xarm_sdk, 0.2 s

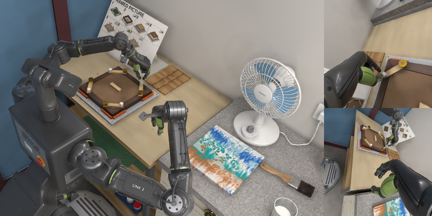R 332 -238 196, 0 0 -100, 49 87 0, 31, tips 15 24 124, 23 70 125, 6 70 125, -10 41 66, -21 39 59. L 587 119 87, 1 1 -100, -71 70 0, 0, tips 15 -36 124, 16 -57 125, 6 -44 73, -10 -41 64, -21 -39 58. Base. Camera -357 -825 1191, 55 46 -70, 70 -71 8
right.set_servo_cartesian([332.3, -238.4, 196.3, -179.8, 0.2, 150.4])
right.set_gripper_position(272)
right.move_thumb(15.0, 23.8, 124.3)
right.move_index(23.3, 69.7, 125.1)
right.move_middle(6.1, 69.6, 125.5)
right.move_ring(-9.8, 40.6, 65.7)
right.move_little(-21.1, 39.5, 59.3)
left.set_servo_cartesian([587.3, 118.6, 87.0, -179.9, 0.8, -134.5])
left.set_gripper_position(0)
left.move_thumb(14.9, -36.1, 124.2)
left.move_index(16.1, -56.7, 125.3)
left.move_middle(6.1, -43.6, 72.6)
left.move_ring(-9.6, -41.1, 63.9)
left.move_little(-21.2, -39.4, 58.1)
base.move(0.0, 0.0, 0.0)

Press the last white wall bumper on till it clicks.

right.set_servo_cartesian([331.9, -238.5, 196.4, -179.9, 0.2, 150.4])
right.move_thumb(15.2, 24.0, 124.3)
right.move_index(24.1, 69.9, 124.8)
right.move_middle(5.6, 69.8, 125.6)
right.move_ring(-9.9, 40.6, 65.6)
right.move_little(-21.7, 39.5, 58.8)
left.set_servo_cartesian([586.6, 118.8, 96.7, -180.0, 0.8, -134.5])
left.set_gripper_position(130)
left.move_thumb(15.1, -26.0, 124.2)
left.move_index(14.9, -68.0, 125.4)
left.move_middle(6.1, -43.7, 73.5)
left.move_ring(-9.5, -41.1, 65.6)
left.move_little(-20.5, -39.1, 59.1)
base.move(-0.1, 0.1, 0.0)
